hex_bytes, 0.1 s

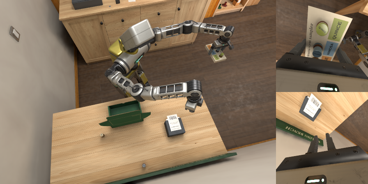R 276 787 268, 22 97 -11, 46 -1 89, 26. L 603 962 810, 0 100 0, -97 0 -25, 95. Base. Camera 1132, -4 90 43, 100 4 0

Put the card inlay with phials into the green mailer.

800800800800800800C3B7FC7FF8048008008003177567FF802
